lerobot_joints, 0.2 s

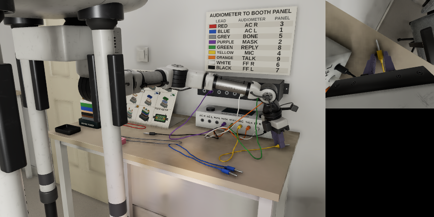R joints 7 90 100 72 -82 -65 -35, 745 -473 19, 22 -24 -95, -73 -68 0, 23. Torso joints 664. Base. Camera -361 -603 438, 82 51 -26, 52 -85 -1
{"j1.pos": 7.0, "j2.pos": 89.6, "j3.pos": 99.6, "j4.pos": 72.0, "j5.pos": -82.0, "j6.pos": -65.0, "j7.pos": -34.9, "grip.pos": 21, "t1.pos": 664.4, "forward.pos": 0.0, "left.pos": 0.0, "turn_left.pos": 0.0}

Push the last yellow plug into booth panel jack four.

{"j1.pos": 6.8, "j2.pos": 89.5, "j3.pos": 99.6, "j4.pos": 72.3, "j5.pos": -81.8, "j6.pos": -64.8, "j7.pos": -35.1, "grip.pos": 0, "t1.pos": 664.4, "forward.pos": 0.0, "left.pos": 0.0, "turn_left.pos": 0.0}
